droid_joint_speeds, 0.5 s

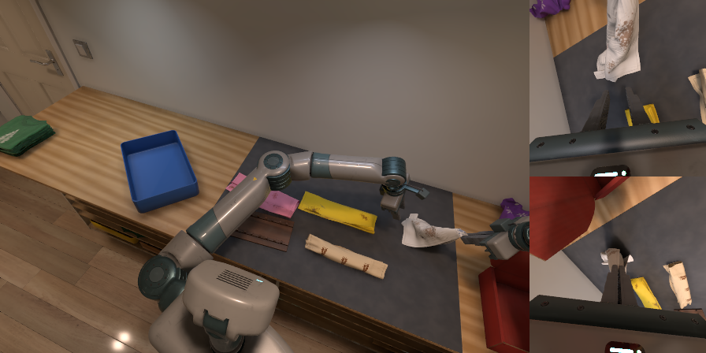R joints 128 56 -109 87 -66 77 -39, 681 -374 1107, 37 30 -88, -88 41 -24, 3. L joints 104 -2 -86 63 88 -74 -19, 739 -184 1014, 35 -30 -89, -94 -10 -34, 35. Torso joints 570. Base. Camera -25 -127 1820, 55 38 -74, 60 -80 3

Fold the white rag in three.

[0.00, 0.00, 0.00, 0.00, 0.00, 0.00, 0.00, 0.96, -0.18, -0.19, 0.16, -0.45, 0.25, -0.07, -0.28, 0.73, 0.000, 0.000, 0.000, 0.000]
